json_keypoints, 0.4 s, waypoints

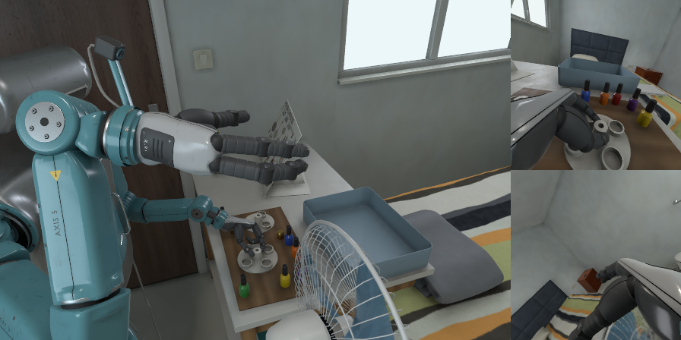R 521 -299 641, 86 48 -18, 48 -87 -6, 96, tips 15 -12 123, 21 106 124, 4 106 125. L 494 162 39, 39 -67 -63, -87 -50 0, 10, tips 16 -29 124, 16 -65 125, 7 -44 73. Base. Camera 507 -663 805, 0 87 -50, 100 -3 -5
{"right": {"points": [417.8, -356.9, 662.4, 492.6, -248.1, 644.3, 548.5, -349.5, 637.4], "thumb": [15.0, -12.0, 123.1], "index": [21.2, 105.6, 124.2], "middle": [4.0, 106.3, 125.3]}, "left": {"points": [447.2, 241.9, 114.6, 480.6, 154.0, 38.5, 506.9, 169.2, 38.5], "thumb": [15.5, -29.2, 124.1], "index": [15.6, -65.1, 124.8], "middle": [6.5, -43.9, 73.0]}, "base": [0.0, 0.0, 0.000]}

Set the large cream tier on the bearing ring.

{"right": {"points": [417.7, -356.9, 662.5, 492.5, -248.1, 644.4, 548.4, -349.5, 637.5]}, "left": {"points": [444.9, 252.2, 152.9, 484.2, 167.5, 76.8, 501.4, 177.8, 76.8], "thumb": [15.7, -41.4, 120.5], "index": [16.6, -53.6, 121.2], "middle": [6.5, -43.9, 68.8]}, "base": [-0.3, -0.1, 0.000]}
